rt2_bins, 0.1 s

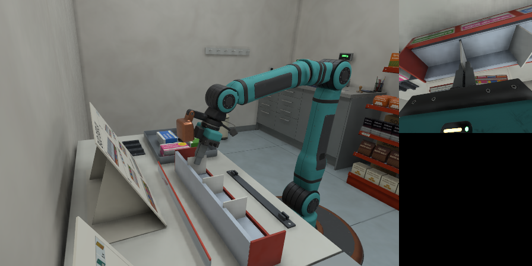R 620 -167 97, 33 -13 -94, 36 93 0, 2. Base. Camera 1144 365 455, -67 -67 -33, -72 70 3

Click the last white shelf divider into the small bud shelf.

0 128 128 124 128 128 128 255 128 128 128
